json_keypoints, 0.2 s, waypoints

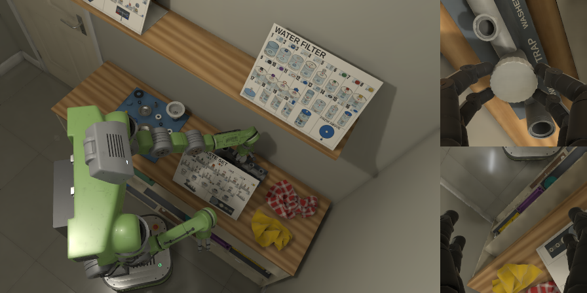R 362 -141 220, 0 0 -100, 0 100 0, 126, tips 18 -74 147, 18 74 147, -18 74 147, -18 -74 147. L 678 268 101, 0 0 -100, -95 -30 0, 48, tips 18 32 147, 18 -32 146, -18 -32 146, -18 33 146. Base. Camera 199 -472 1775, 19 43 -88, 97 -20 12
{"right": {"points": [362.1, -140.5, 340.3, 361.9, -213.7, 220.4, 361.9, -67.6, 220.2], "thumb": [18.4, -73.8, 146.7], "index": [18.4, 73.7, 146.7], "middle": [-18.4, 73.7, 146.7], "ring": [-18.4, -73.7, 146.7]}, "left": {"points": [678.5, 267.8, 221.5, 645.6, 258.0, 101.6, 710.4, 278.3, 101.4], "thumb": [18.5, 31.9, 146.6], "index": [18.4, -32.0, 146.4], "middle": [-18.4, -32.3, 146.3], "ring": [-18.4, 32.5, 146.2]}, "base": [0.0, 0.0, 0.000]}

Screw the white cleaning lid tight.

{"right": {"points": [362.2, -140.6, 340.3, 361.9, -213.7, 220.4, 361.9, -67.6, 220.2], "index": [18.4, 73.6, 146.7], "middle": [-18.4, 73.6, 146.7]}, "left": {"points": [677.5, 268.0, 221.2, 652.8, 267.3, 101.0, 703.5, 269.5, 101.3], "thumb": [18.5, 27.9, 145.6], "index": [18.4, -27.0, 145.4], "middle": [-18.4, -27.3, 145.3], "ring": [-18.4, 27.5, 145.2]}, "base": [-0.1, 0.0, 0.000]}
